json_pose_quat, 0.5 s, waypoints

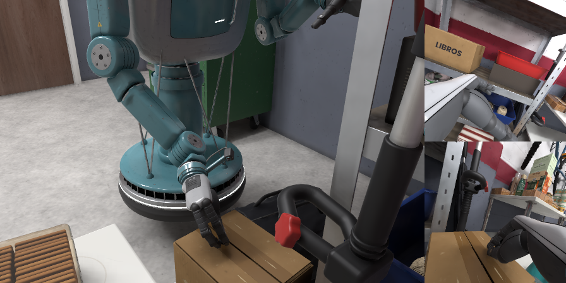R 586 -244 415, 64 8 -77, 61 -67 43, 0, tips 15 41 124, 21 50 125, 4 50 125. L 519 129 773, 39 -81 -44, -91 -42 -4, 96, tips 15 12 123, 21 -106 124, 4 -106 125. Camera 1015 -559 883, -74 51 -44, 57 82 -1
{"right": {"position": [0.586, -0.244, 0.415], "rotation": [0.101, 0.854, 0.394, 0.325], "gripper": 0.000, "thumb": [0.015, 0.041, 0.124], "index": [0.021, 0.050, 0.125], "middle": [0.004, 0.050, 0.125]}, "left": {"position": [0.519, 0.129, 0.773], "rotation": [0.270, 0.709, -0.469, 0.452], "gripper": 0.096, "thumb": [0.015, 0.012, 0.123], "index": [0.021, -0.106, 0.124], "middle": [0.004, -0.106, 0.125]}}

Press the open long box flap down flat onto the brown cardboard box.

{"right": {"position": [0.521, -0.245, 0.501], "rotation": [0.101, 0.853, 0.394, 0.327], "gripper": 0.096, "thumb": [0.016, -0.012, 0.123], "index": [0.021, 0.103, 0.125], "middle": [0.004, 0.102, 0.127]}, "left": {"position": [0.518, 0.129, 0.774], "rotation": [0.270, 0.709, -0.469, 0.453]}}
